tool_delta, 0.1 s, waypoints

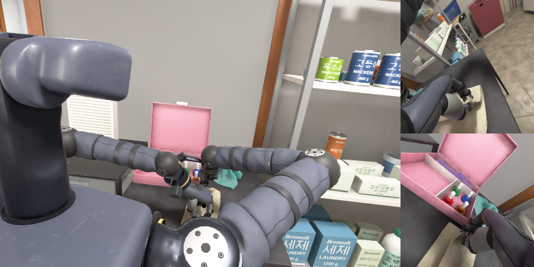R 59 492 768, 0 100 5, 7 -5 100, 0, tips 16 36 125, 24 52 126, 4 51 124, -11 43 56, -22 41 51. L 42 492 577, 3 100 1, -98 3 -19, 1, tips 15 -40 123, 23 -55 125, 6 -56 125, -10 -43 56, -22 -42 51. Base. Camera 545, 3 33 94, 100 -9 0

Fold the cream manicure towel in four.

R512500522501500500499t502526489i496486494m500491495r500500500l500500500 L498513522500500499499t503482493i498510496m499510495r500501500l500501501 B500500500
